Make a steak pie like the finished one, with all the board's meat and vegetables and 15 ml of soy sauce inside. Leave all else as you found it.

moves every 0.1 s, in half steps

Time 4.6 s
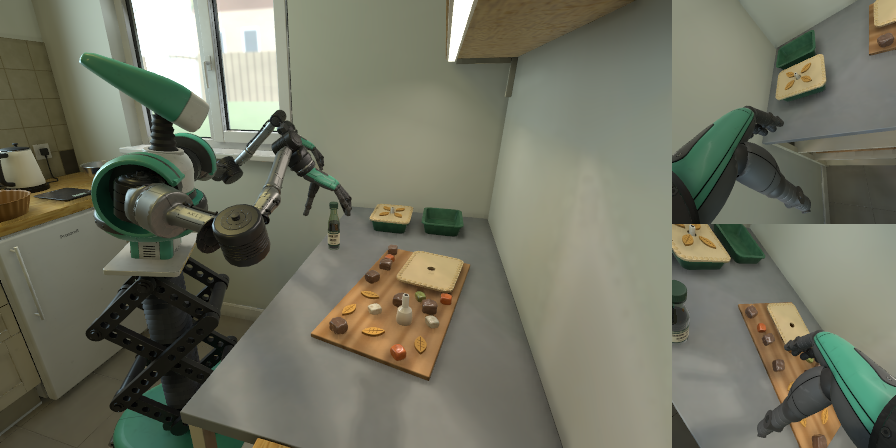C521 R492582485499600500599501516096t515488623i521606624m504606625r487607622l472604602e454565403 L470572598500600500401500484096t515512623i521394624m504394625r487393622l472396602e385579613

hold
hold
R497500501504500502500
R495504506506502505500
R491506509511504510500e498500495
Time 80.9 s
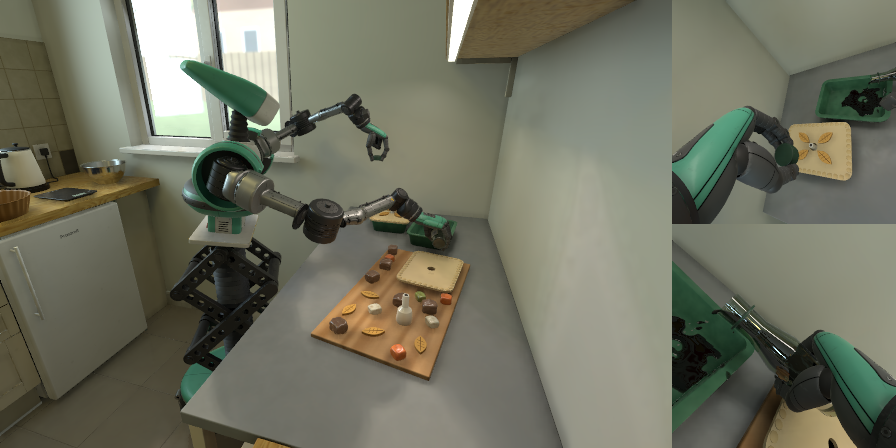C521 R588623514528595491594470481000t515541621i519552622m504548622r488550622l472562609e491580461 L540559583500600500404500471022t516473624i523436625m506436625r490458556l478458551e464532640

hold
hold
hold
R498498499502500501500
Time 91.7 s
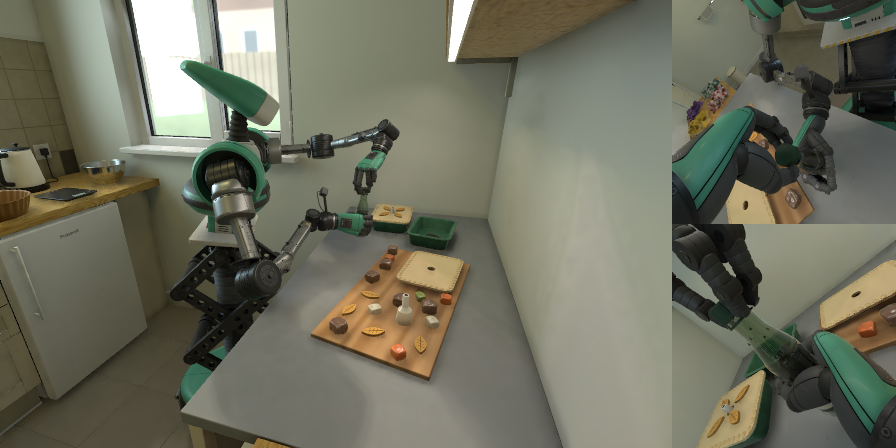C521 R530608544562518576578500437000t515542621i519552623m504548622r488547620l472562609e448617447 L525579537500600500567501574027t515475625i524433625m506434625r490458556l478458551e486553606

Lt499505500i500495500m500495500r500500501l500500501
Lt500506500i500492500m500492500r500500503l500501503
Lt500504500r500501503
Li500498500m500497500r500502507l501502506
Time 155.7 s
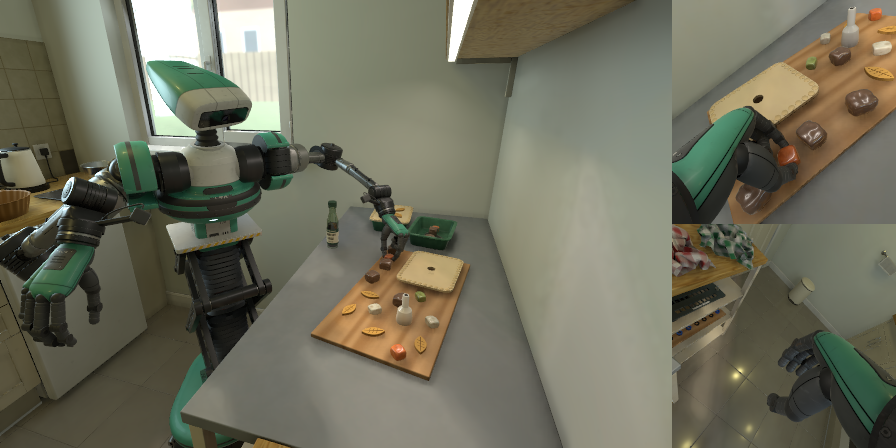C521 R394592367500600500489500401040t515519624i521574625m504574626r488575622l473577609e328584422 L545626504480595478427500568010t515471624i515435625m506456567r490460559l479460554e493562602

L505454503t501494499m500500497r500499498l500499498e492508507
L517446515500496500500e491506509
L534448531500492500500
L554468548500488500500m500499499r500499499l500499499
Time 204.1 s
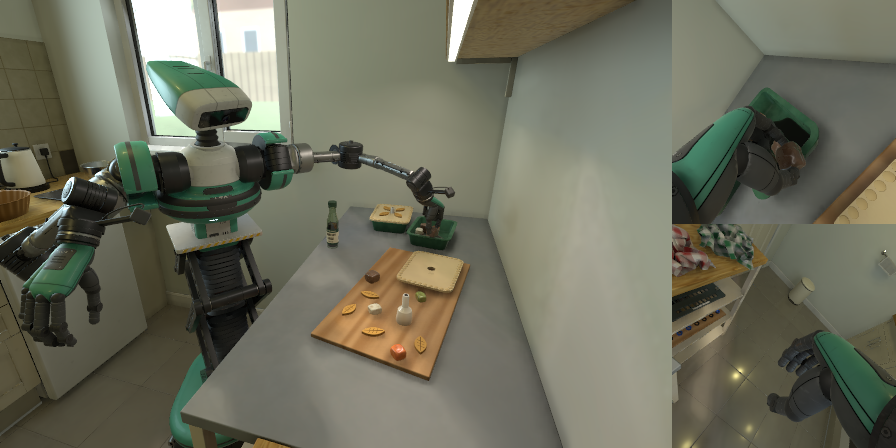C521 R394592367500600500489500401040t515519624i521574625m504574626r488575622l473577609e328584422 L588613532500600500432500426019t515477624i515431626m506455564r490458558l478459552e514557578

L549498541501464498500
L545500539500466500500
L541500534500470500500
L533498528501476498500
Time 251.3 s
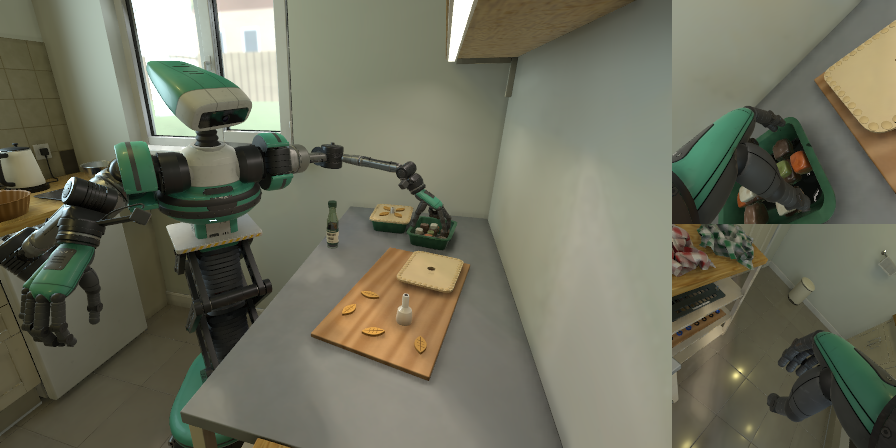C521 R394592367500600500489500401040t515519624i521574625m504574626r488575622l473577609e328584422 L585613539500600500410500543095t515508624i524399625m506396626r490460566l478461559e496562600

L489444474500496500500t500484502i500514501m500511500
L482446455500494500500t500488500i500510500m500511500
L474464431500490500500t500490499i500509499m500511499
L467482414500488500500t500490500i500510500m500511500
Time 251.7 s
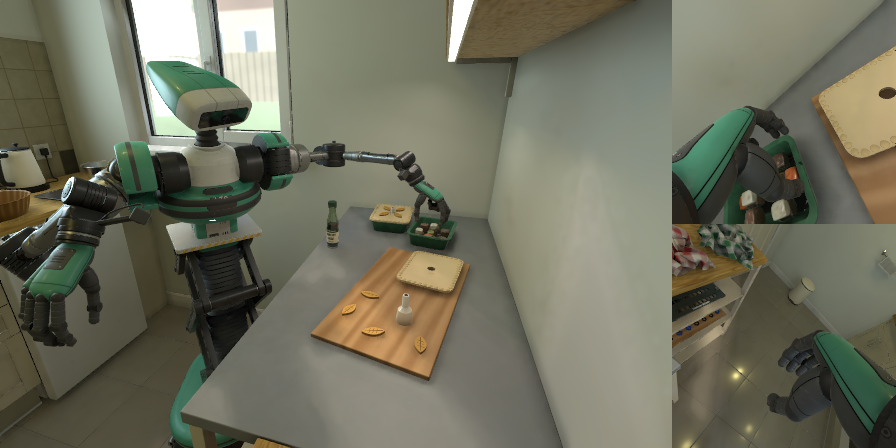C521 R394592367500600500489500401040t515519624i521574625m504574626r488575622l473577609e328584422 L581604527500600500407500538064t515491624i524414625m506411625r490460566l478461559e498560598

L463494405500488500500t500487500i500511500m500512500
L464498403502486501500t500489500i500512500m500512500
L463500405502486501500t500491500i500512500m500512500
L463500405500488500500t500493500i500506500m500511500
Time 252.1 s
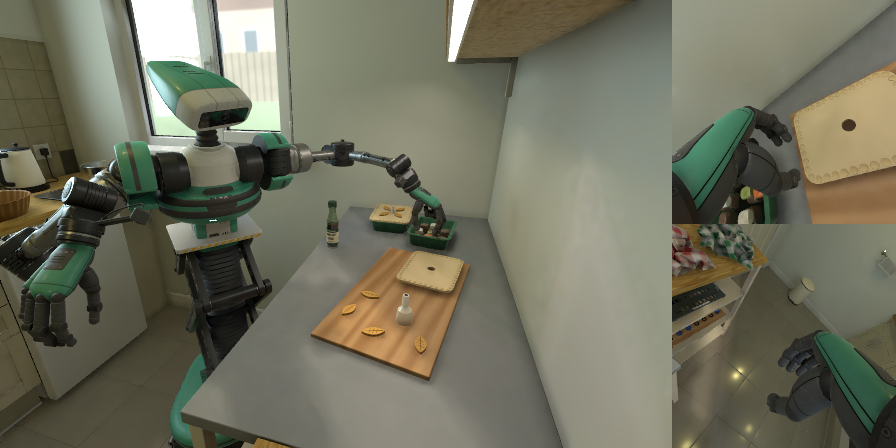C521 R394592367500600500489500401040t515519624i521574625m504574626r488575622l473577609e328584422 L573603506500600501404500528037t515479625i524429626m506425625r490460566l478461559e506557589

L463500405500488500500t500498500i500504500m500505500
L461500404500486500500
L461500404500486500500t501494499i499505499m500503499
L463500405500486500500t500498500i500501500m500502500
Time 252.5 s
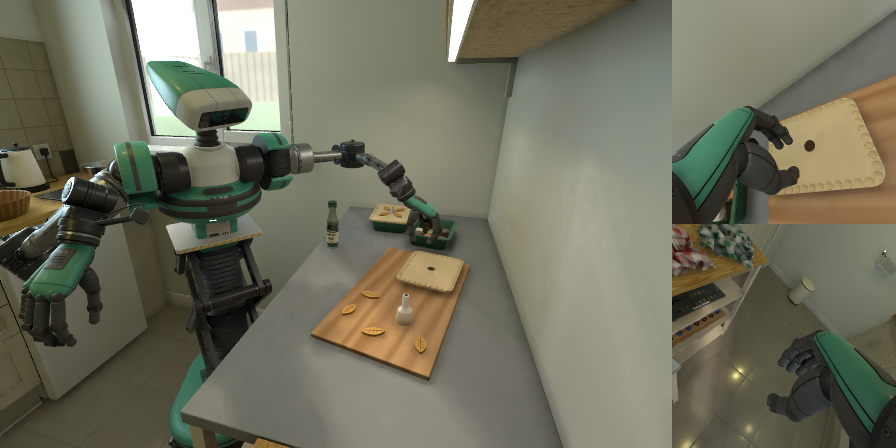C521 R394592367500600500489500401040t515519624i521574625m504574626r488575622l473577609e328584422 L565603485500600501402500518028t515475624i524433625m506430625r490460566l478461559e516555574

L463500405499486502500t500495499i500503499m500503499e534484412
L465500406500486500500t500501500i500498500m500500501e526480408
L465498406498488499500
L463500405500488500500
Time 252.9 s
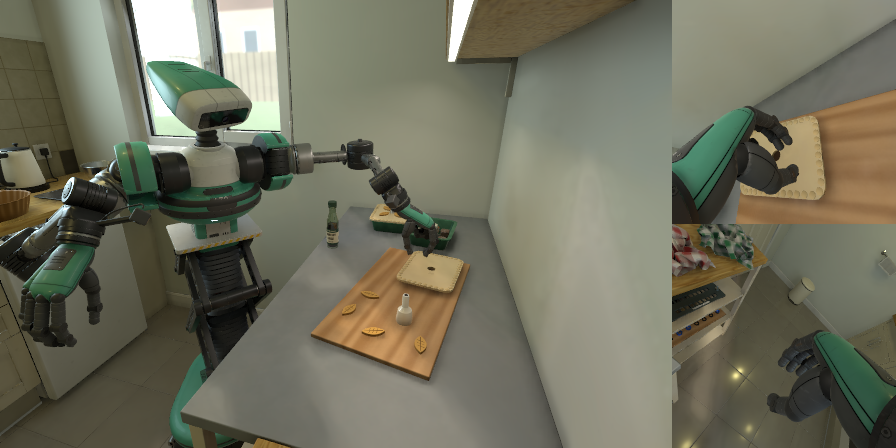C521 R394592367500600500489500401040t515519624i521574625m504574626r488575622l473577609e328584422 L557604464500600500400500508028t515474624i524431625m506431626r490460566l478461559e521552554

L463500405500486500500
L461500404500486500500m500500499
L463500405500488500500
L465500406500488500500e480494398
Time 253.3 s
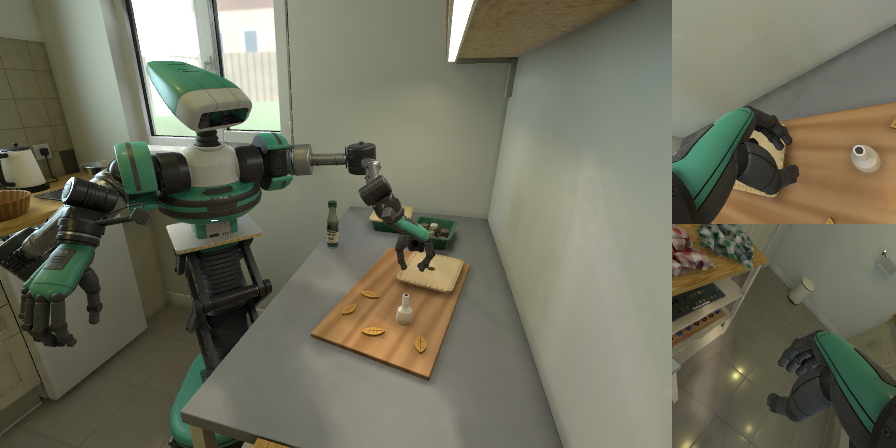C521 R394592367500600500489500401040t515519624i521574625m504574626r488575622l473577609e328584422 L549604443500600501400500498028t515474624i523431625m506431625r490460566l478461559e521551531

L465498410498488499500t500501500e473494399
L467498418498488499500e468498408
L474500437500490500500
L483500458500494500500
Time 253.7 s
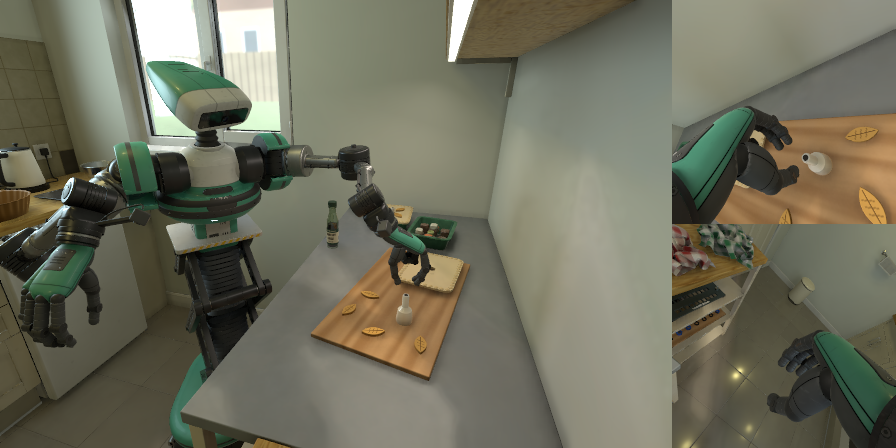C521 R394592367500600500489500401040t515519624i521574625m504574626r488575622l473577609e328584422 L542604427499600501401499489029t515475624i523431625m506431625r490460566l478461559e515551511

L493498478
hold
hold
hold
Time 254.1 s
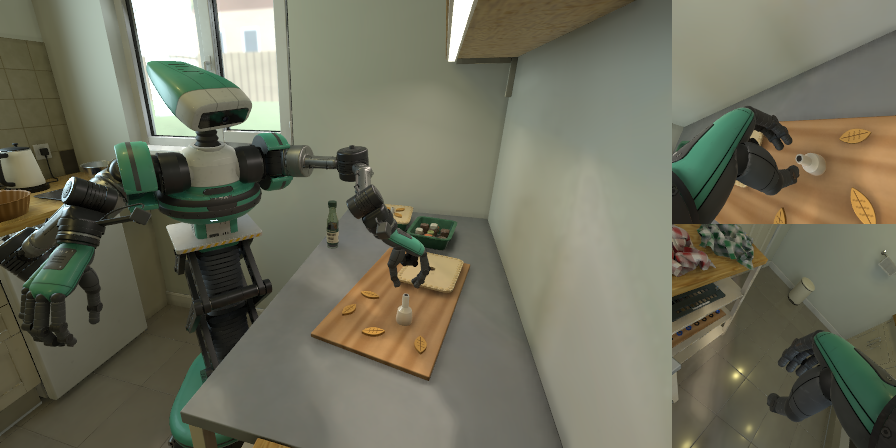C521 R394592367500600500489500401040t515519624i521574625m504574626r488575622l473577609e328584422 L542603425500600500401500489029t515475624i523431625m506431625r490460566l478461559e513551508

L500506500500494500500
L501512498501486498500
L501518498501478498500
L501524498500476500500t500498500i500502500m500502500
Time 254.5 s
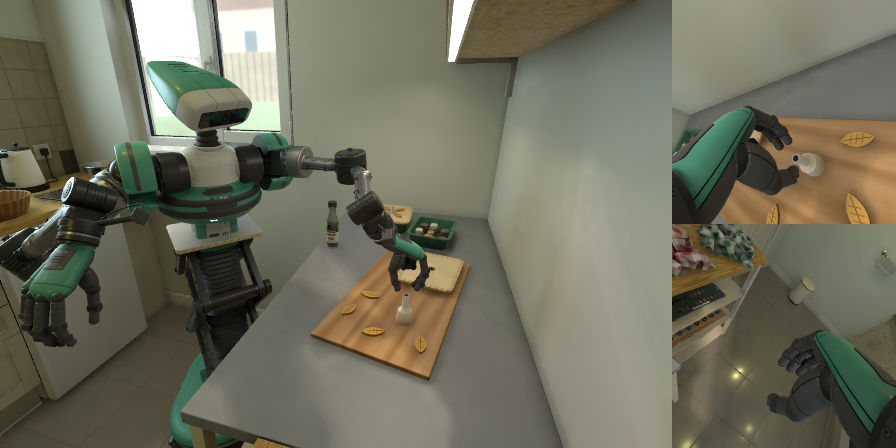C521 R394592367500600500489500401040t515519624i521574625m504574626r488575622l473577609e328584422 L542607425500600501403500477029t515475624i523431625m506431625r490460566l478461559e511552505

L503530499500478500500t500497500i500501500m500501500
L500534500500484500500t500493499i500503500m500503500r500500498l501500498
L500534500500492500500t500497500i500503500m500504500r500500501l501500500
L500530500t500497500i500504500r500500501
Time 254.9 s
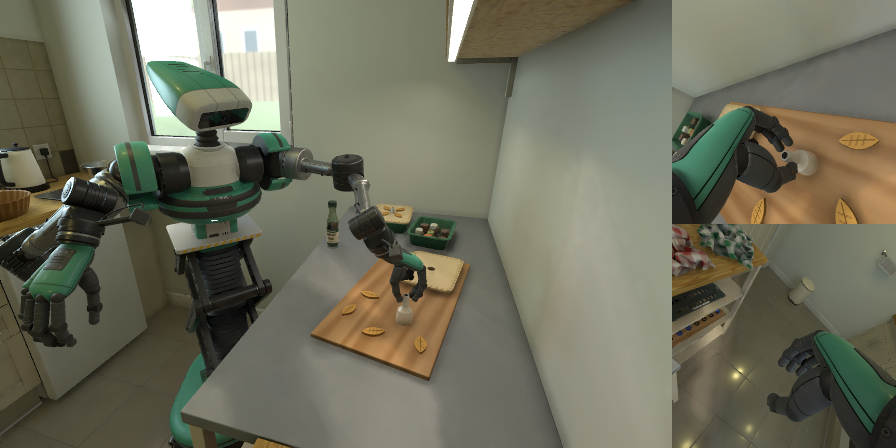C521 R394592367500600500489500401040t515519624i521574625m504574626r488575622l473577609e328584422 L542614425500600501405500468021t515470624i523434625m506435625r490460565l479461559e509556501

L500518500t500498501i500504500m500504500l500500501
Li500504500m500504500
Lt500501500i501500500m500500501
Lt500495498i500503499m500503499r500500499l500500499
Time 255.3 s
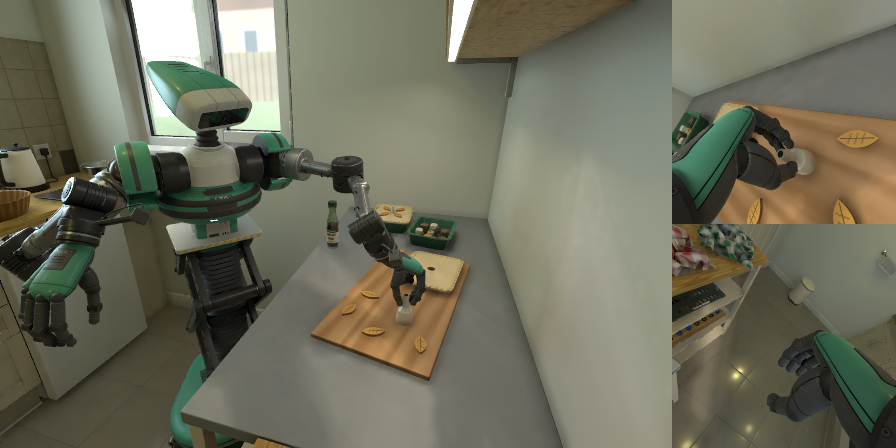C521 R394592367500600500489500401040t515519624i521574625m504574626r488575622l473577609e328584422 L542616425500600501405500468017t515469624i524438625m506438625r490460566l479461559e509558501

Lt500498500i500502500m500502500r500499500l500500501
Lt500497500i500504500m500505500r500499500l500500501
hold
Lt500502500i500504500m500505500
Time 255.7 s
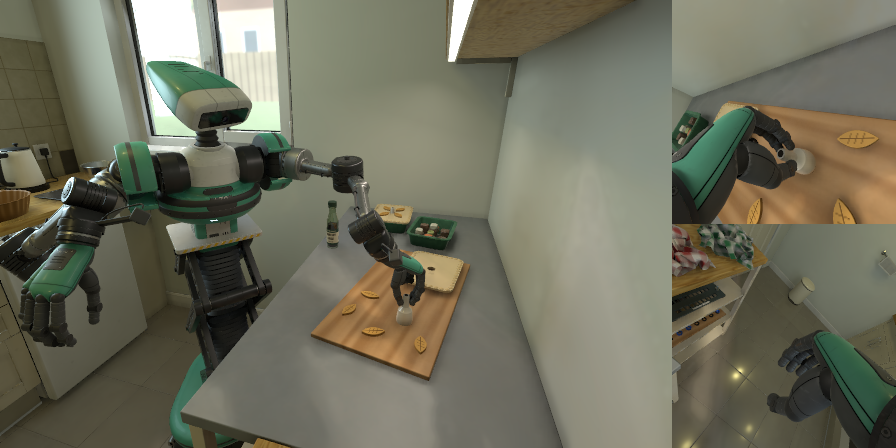C521 R394592367500600500489500401040t515519624i521574625m504574626r488575622l473577609e328584422 L542616425500600500405500468011t515467624i524441625m506441626r490459566l479461560e509557501

Li500504500m500500499r500501500
Li500504500
Li500504500m500498500
Lt500497500i499500500m500501500l500500499
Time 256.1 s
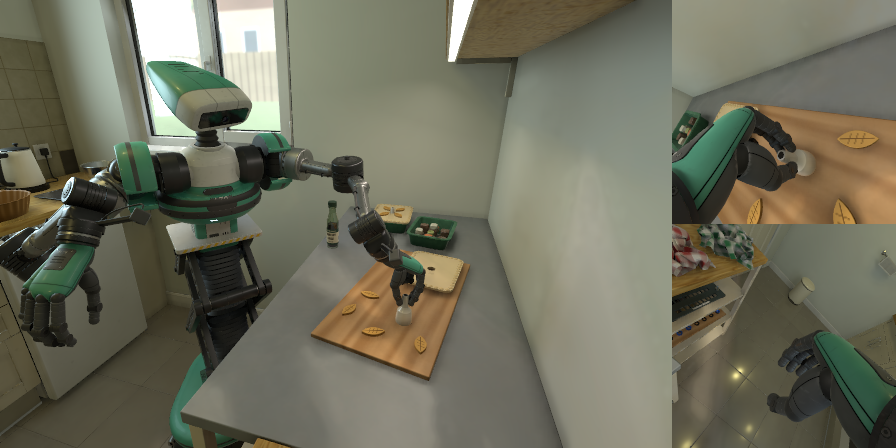C521 R394592367500600500489500401040t515519624i521574625m504574626r488575622l473577609e328584422 L542616425500600500405500468012t515470624i524445626m506441625r490460566l479461560e509557501

Lt500492498i499501499m500504499r500500498l500500498
Lr500500497l501500497
Li499503499r500500497
Lt501493498i499504498m500504498r500500497l501499497
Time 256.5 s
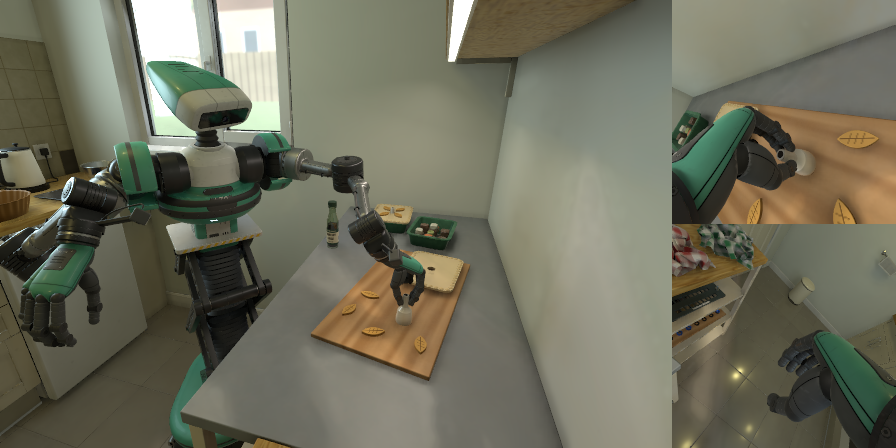C521 R394592367500600500489500401040t515519624i521574625m504574626r488575622l473577609e328584422 L542616425500600500405500468009t515467624i523444625m507442625r490460563l479461557e509557501

Lt501492498i499505498r500500497
Lr500500497l501500498
L499496502r500500497l500500498
L501476503m499504499l500500498
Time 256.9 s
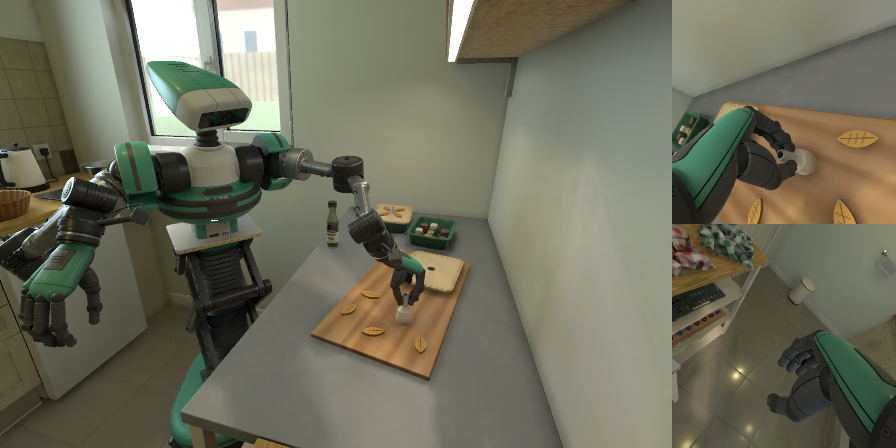C521 R394592367500600500489500401040t515519624i521574625m504574626r488575622l473577609e328584422 L542615425500600501405500468009t515467624i523444625m507443625r490460560l479460554e509557501

L502454505r500499497l500500498e504472509
L507444522500504500500l500499498
L515446541500512500500
L527466565500518500500t500491497m500504498r499499499
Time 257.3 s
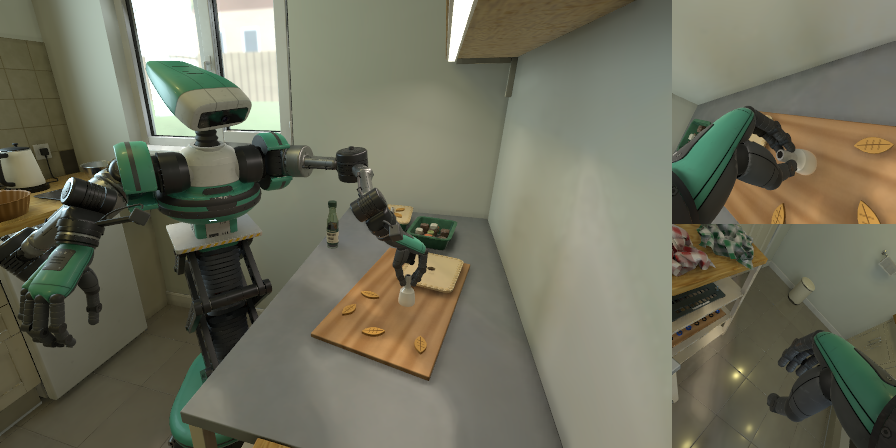C521 R394592367500600500489500401040t515519624i521574625m504574626r488575622l473577609e328584422 L545604431500600500404500474009t515467624i523445625m506443625r490459557l479459552e513552507

L535486585500524500500t500490497m500505498l500499499
L537496595499526502500t501488496i499505498m500506497r500499499
L534498596499526502500i499506498r500499499l500499499
L535498594500528500500t501487496m500507497e517498616
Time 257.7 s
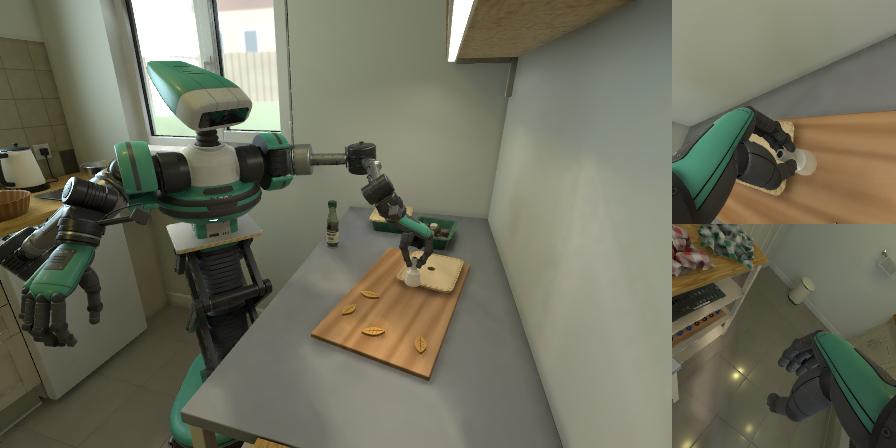C521 R394592367500600500489500401040t515519624i521574625m504574626r488575622l473577609e328584422 L553603451500600500400500493008t516467624i524445625m506443625r490458556l478458551e521551532

L536498592502528501500r500499499
L535500594502526501500r500499499
L535500594500526500500
L537498595499526502500
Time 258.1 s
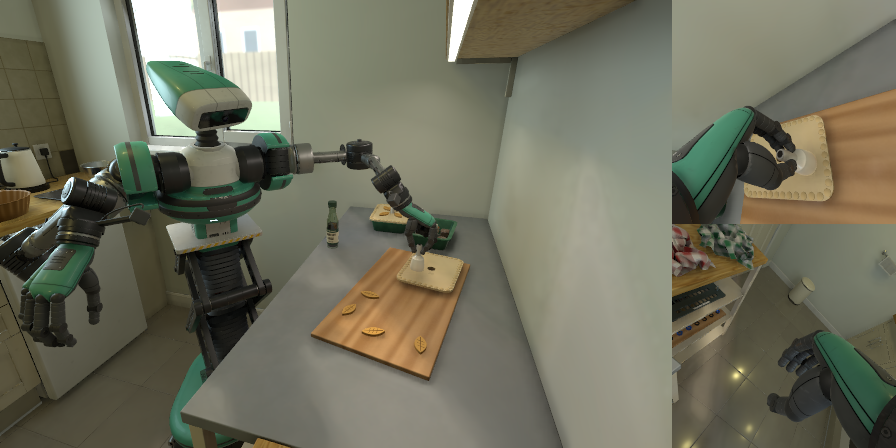C521 R394592367500600500489500401040t515519624i521574625m504574626r488575622l473577609e328584422 L561603472500600500401500514008t516467624i524445625m507443625r490457556l478458551e521553557

L538498593499526502500
L536498592500526500500
L536498592500526500500
L537498595500528500500
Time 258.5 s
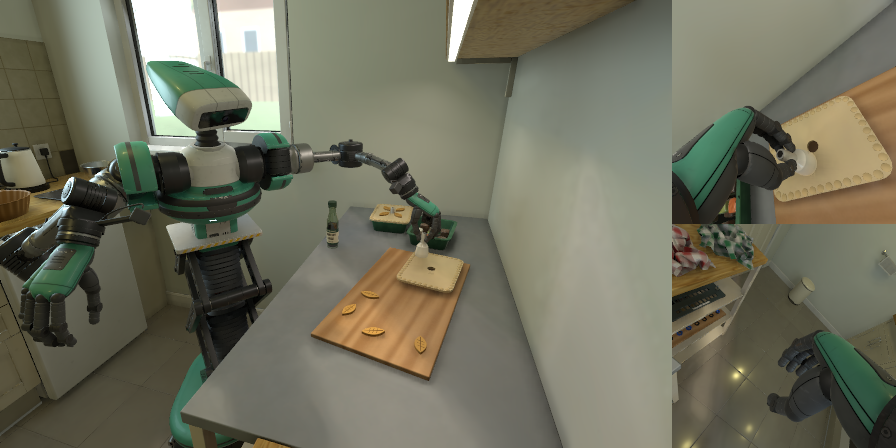C521 R394592367500600500489500401040t515519624i521574625m504574626r488575622l473577609e328584422 L569603492500600500406500533008t516467624i524445625m507443625r490457556l478458551e514556578

L537500595500528500500
L537498595500526500500e458514561
L536498592500526500500e460516552
L536500592500526500500e465514543
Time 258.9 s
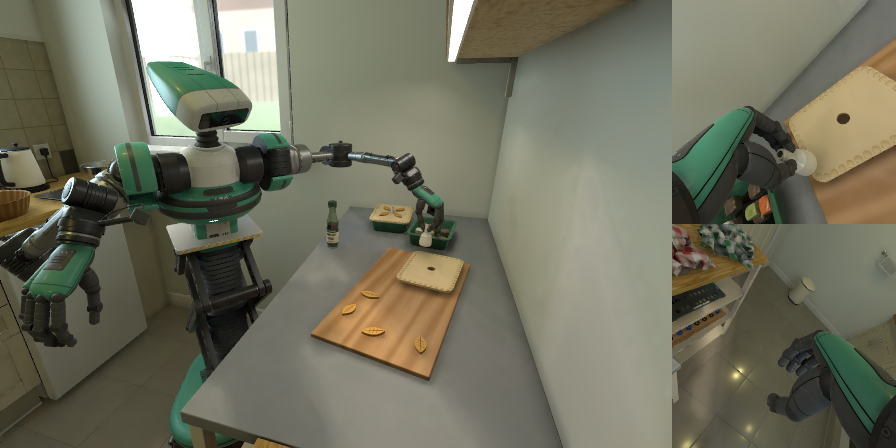C521 R394592367500600500489500401040t515519624i521574625m504574626r488575622l473577609e328585422 L577603513500600500414500552008t516467624i524445625m507443625r490457556l478458551e505559591

L538498593501528498500e468512533
L537498595501528498500e474512525
L537498595500526500500
L538498593500526500500
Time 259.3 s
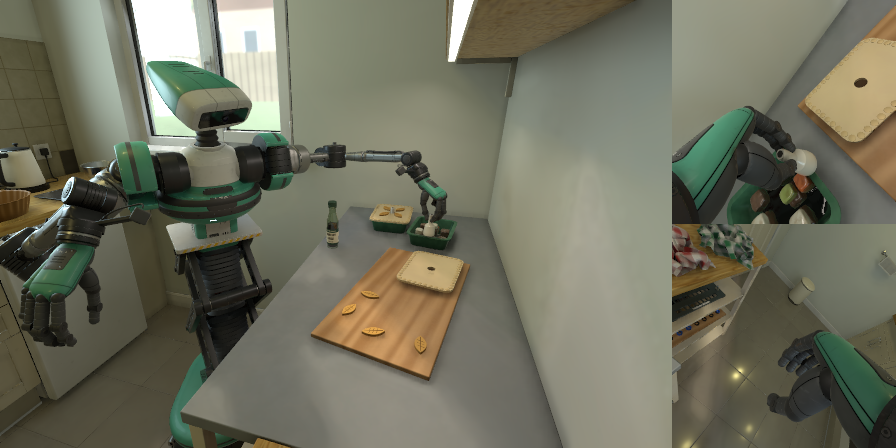C521 R394592367500600500489500401040t515519624i521574625m504574626r488575622l473577609e328584422 L585603533500600500426500568008t516467624i524445625m507443625r490457556l478458551e499561597

L536500592501528498500
L533498589501526498500
L531498581502524501500
L525498562502518501500
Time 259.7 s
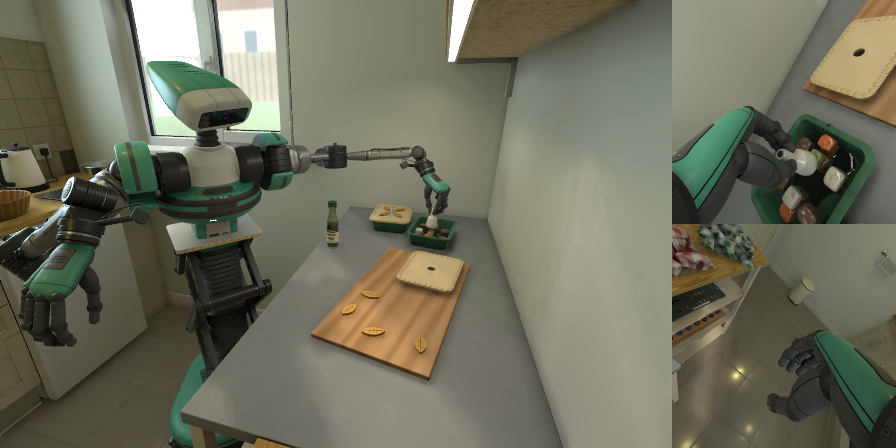C521 R394592367500600500489500401040t515519624i521574625m504574626r488575622l473577609e328584422 L592603552499600500440500580008t516467624i524445625m507443625r490457556l478458551e500562596

L518500540501512498500
L507500522501506498500t500490497i499505499m499506497
Lt499492498i499504499
L500498500
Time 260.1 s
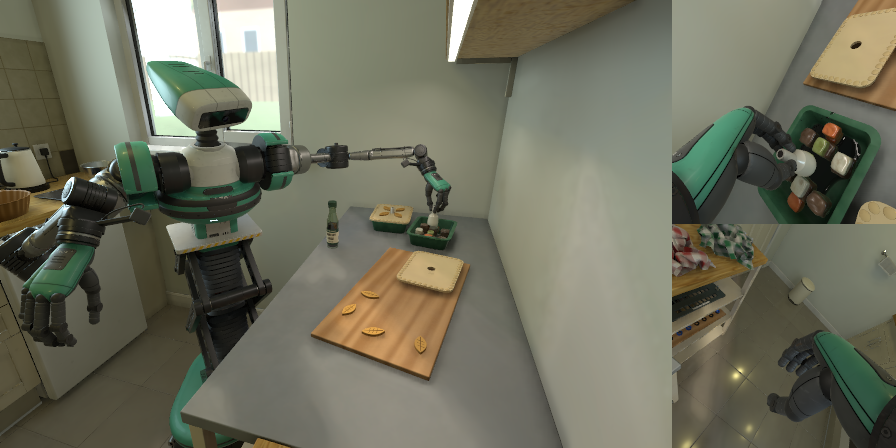C521 R394592367500600500489500401040t515519624i521574625m504574626r488575622l473577609e328584422 L593603556500600500443500582008t515467624i524445625m506443625r490457556l478458551e501561595

Lt500492498m500505498
Li499503499
L497504501496502496500
L496512500493502492500
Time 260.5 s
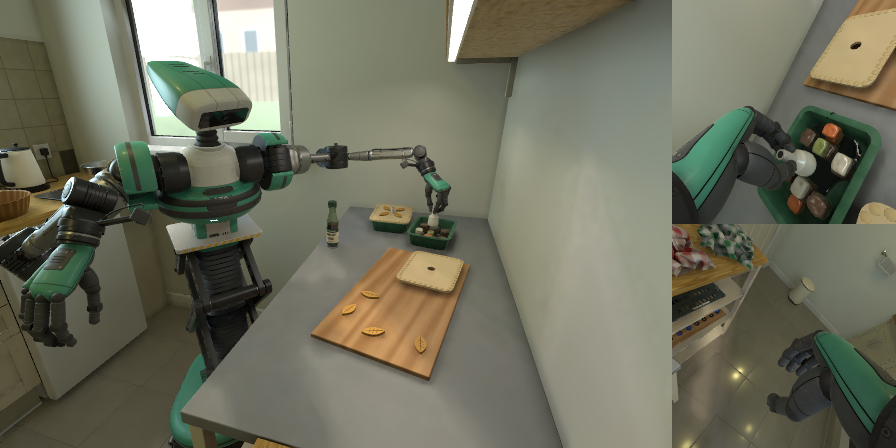C521 R394592367500600500489500401040t515519624i521574625m504574626r488575622l473577609e328584422 L593604556502600498444503583008t515467624i523445625m506443625r490457556l478458551e500562596

L495526502495500493500e485516512
L497536501e491518504
L499536502498500499500e495514502
L500530500e500504500
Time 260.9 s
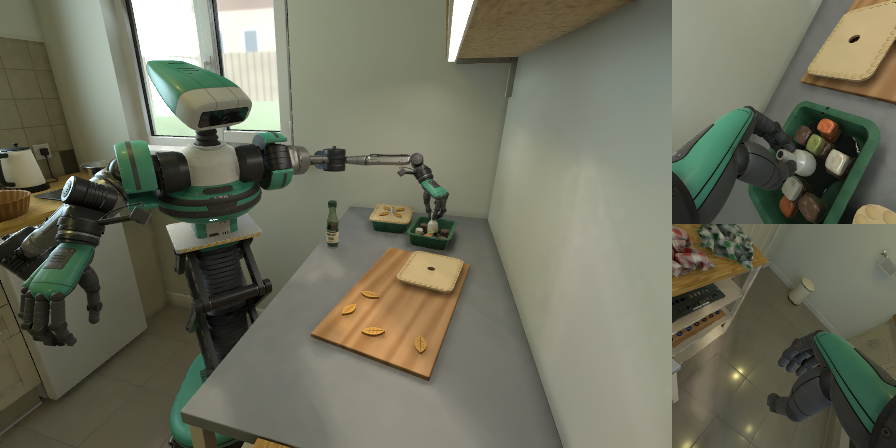C521 R394592367500600500489500401040t515519624i521574625m504574626r488575622l473577609e328584422 L593611556505600496444506583008t515467624i523445625m506443625r490457556l478458551e498565597

L499520502
hold
hold
hold
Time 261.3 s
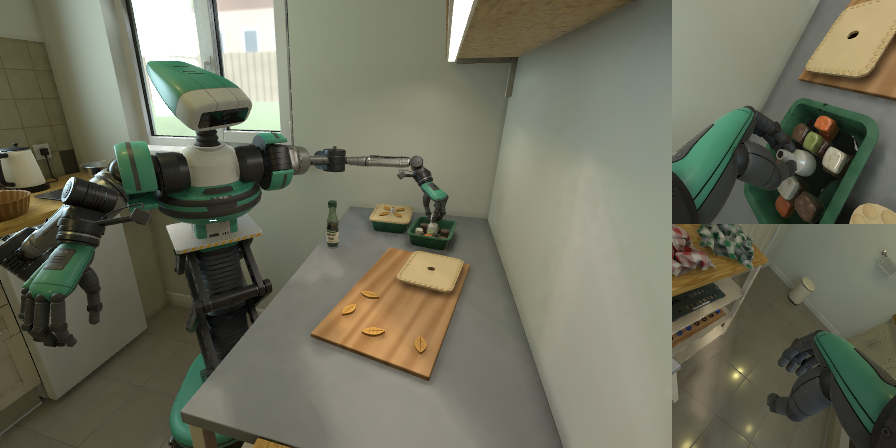C521 R394592367500600500489500401040t515519624i521574625m504574626r488575622l473577609e328584422 L593613556505600496444506583008t515467624i523445625m506443625r490457556l478458551e498565597

L500508500
L500518500
L500522500
L500520500
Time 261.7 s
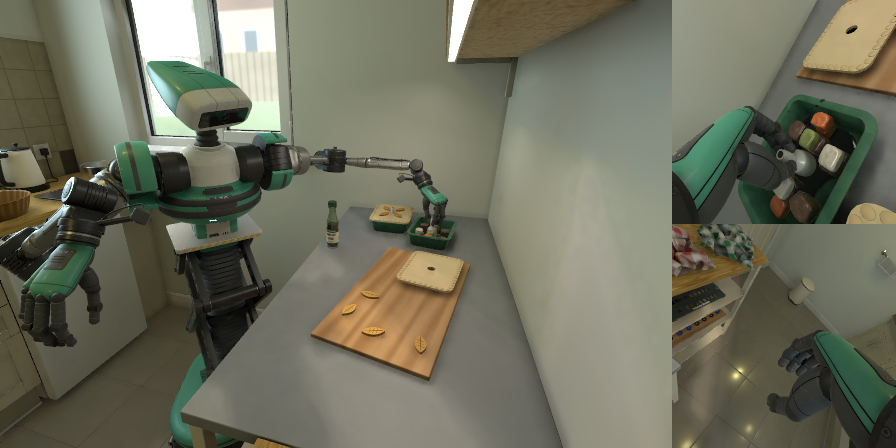C521 R394592367500600500489500401040t515519624i521574625m504574626r488575622l473577609e328584422 L593617556505600496444506583008t515467624i523445625m506443625r490457556l478458551e498565597

L500512500
hold
hold
Lt500494498i500503499m500504498
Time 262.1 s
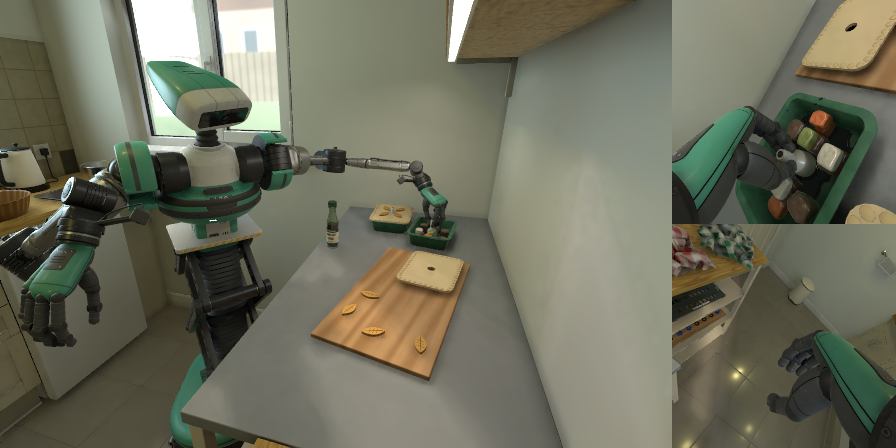C521 R394592367500600500489500401040t515519624i521574625m504574626r488575622l473577609e328584422 L593618556505600496444506583008t515467624i523445625m506443625r490457556l478458551e498566597

Lt500498500i500501500m500501500
Lt500501500i500499500m500499500
Lt500501500i500498500m500499500
Lt500502500i500498500m500498500
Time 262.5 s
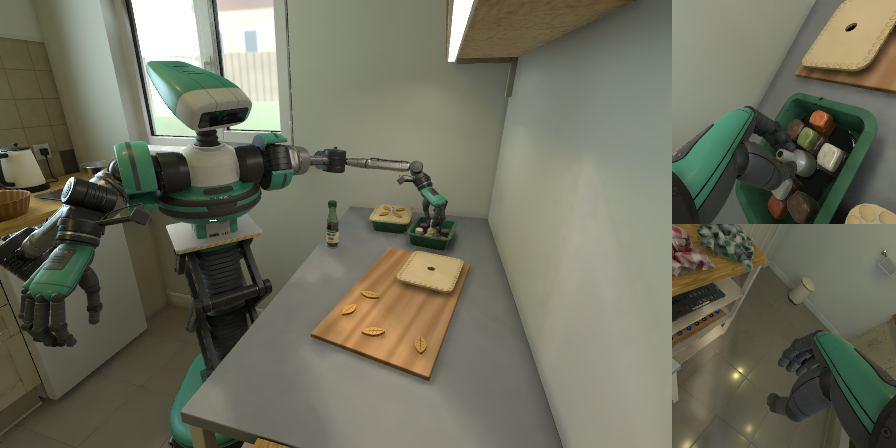C521 R394592367500600500489500401040t515519624i521574625m504574626r488575622l473577609e328584422 L593618556505600496444506583011t515469624i524443625m506441625r490457556l478458551e498566597

Lt500503500i500497500m500498500
Lt500504500i499496500m500496500
Lt500502500i500496500m500496500r500500501l500500501
Lt500499500i500495500r500500503l501502503
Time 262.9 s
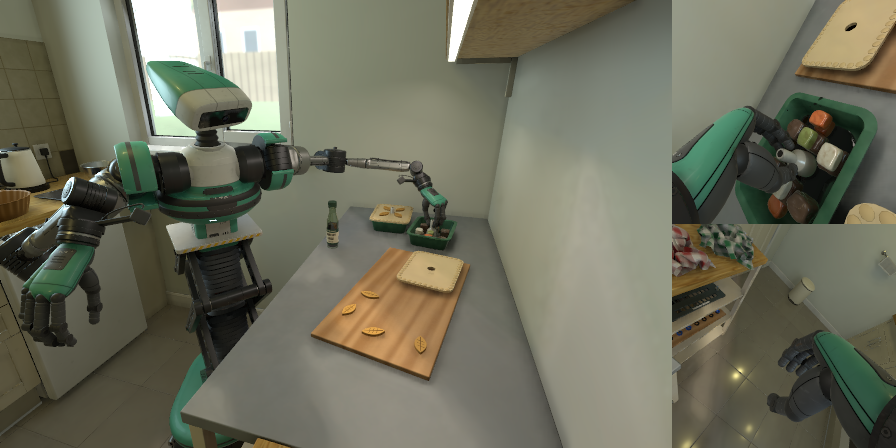C521 R394592367500600500489500401040t515519624i521574625m504574626r488575622l473577609e328584422 L593618556505600496444506583019t515472624i523439625m506437625r490457556l478458551e498566597

Lt500499500m500498500r500503505l501503504
Lr500502506l500501503
Lr500501503l500501502
Lr500500502l500500502
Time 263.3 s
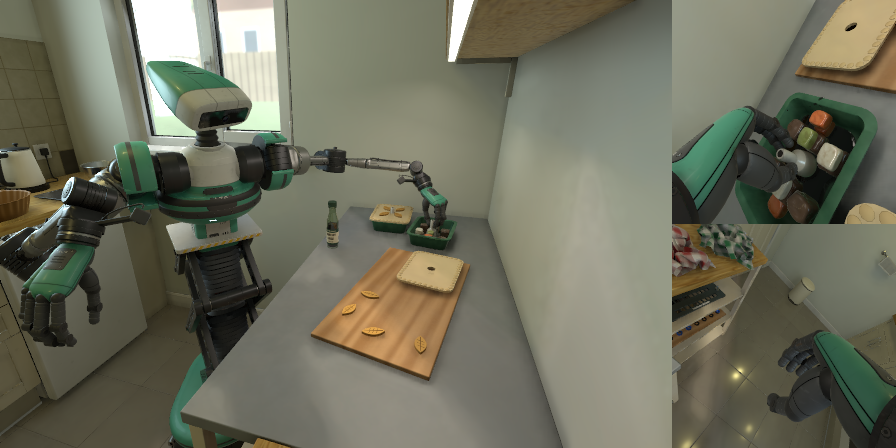C521 R394592367500600500489500401040t515519624i521574625m504574626r488575622l473577609e328584422 L593618556505600496444506583020t515471624i524436625m506436625r490460562l478460555e498566597

Lr500500502
Ll500500502
Lr500500502
Rt500496501i500505501m500502500r500499500 Lr500500502l500500502
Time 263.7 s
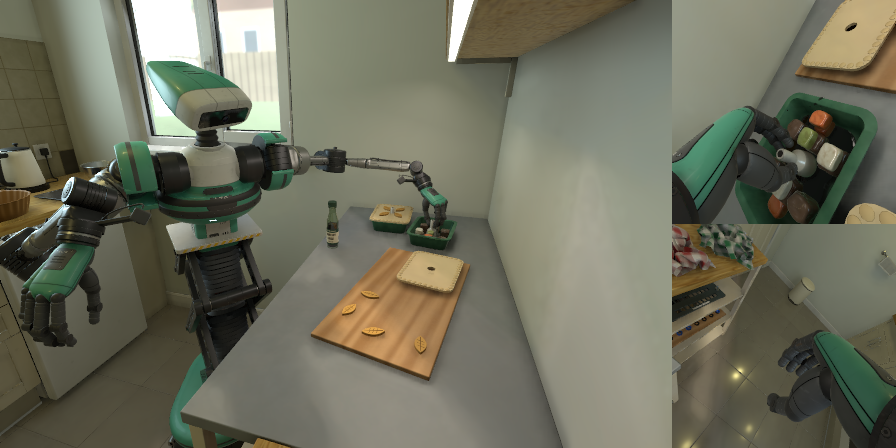C521 R394592367500600500489500401040t515519624i521574625m504574626r488575622l473577609e328584422 L593618556505600496444506583020t515471624i524436625m506436625r490460564l478461557e498566597

Rt500487502i501515502m500510501r500488495l501493499 Lr500500502
Rt500477501i502525501m501521501r501473479l504475491 Ll501500502
Rt500474498i502525498m502527500r502468459l507462469
Rt500481497i502514498m502522499r502478456l505470455
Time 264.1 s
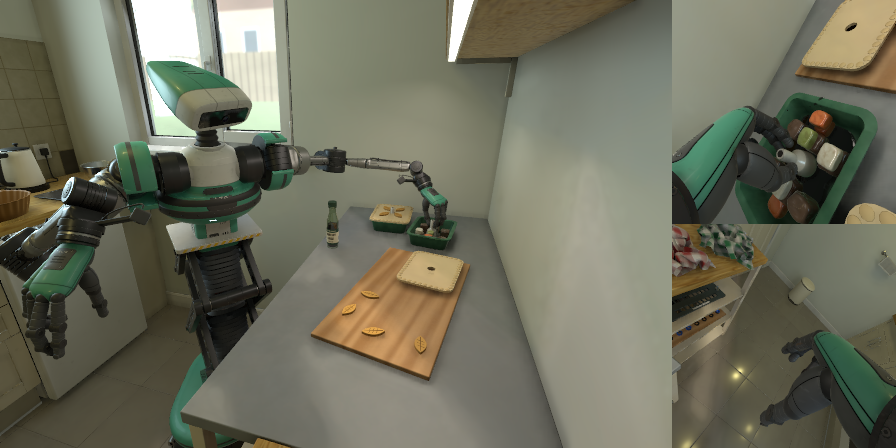C521 R394592367500600500489500401090t515495625i523601626m505598627r489543591l478544590e328584422 L593618556505600496444506583020t515471624i524436625m506436625r490460566l479461559e498566597

Ri501507498m501513498r501492467l502488462
Rl500499482
hold
R502496501t500502501i500497501m500497500r500500497l500500497 L500494500
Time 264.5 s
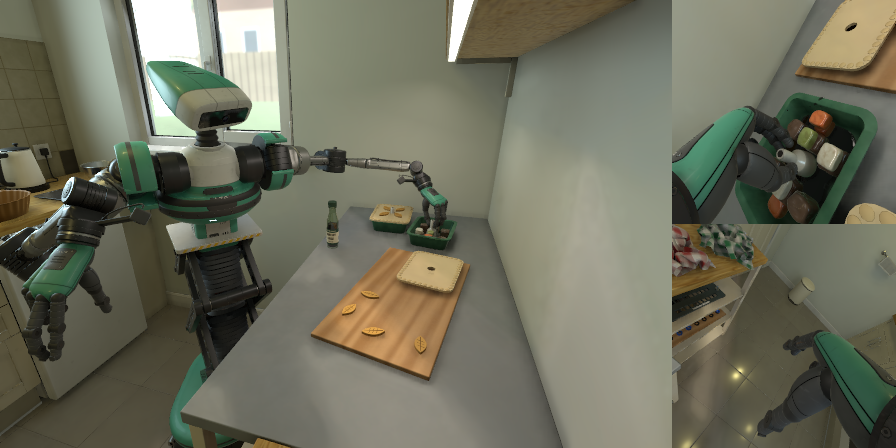C521 R394592367500600500489500401096t515489623i524605624m506606625r490540568l479538562e328584422 L593618556505600496444506583020t515471624i524436625m506436625r490460566l479461560e498566597

R512482504503506499500t500507501i500491501m500491500 L500476500
R528470507505512498500t500511501i500488501m500487500e539482477 L500454500
R554478512511520496500t500513501i500490500m500488500e548460468 L499438497500496500500
R575492516514528494500i500491499m500488500e549432462 L497432492501492503500t500503500i500497500m500497500
